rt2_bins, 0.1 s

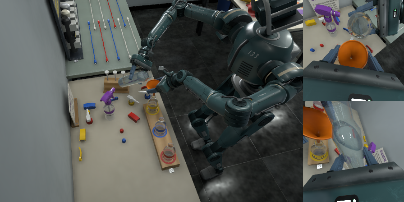R 596 -138 224, 50 70 -51, 75 -6 65, 55. L 519 -70 229, 50 -53 -68, -73 -69 0, 79. Base. Camera 786 681 1087, -21 -60 -78, -96 28 4

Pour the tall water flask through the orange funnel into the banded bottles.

0 129 127 123 126 126 128 140 128 128 120 128 128 128 85 128 128 128
